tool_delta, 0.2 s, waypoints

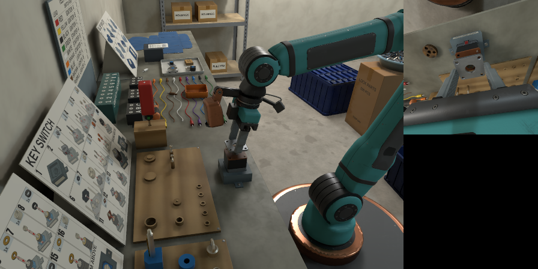R 91 487 721, -20 98 -3, 15 0 -99, 55. Camera 596, -1 54 84, 100 1 0

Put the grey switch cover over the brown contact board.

R502500515500500500490
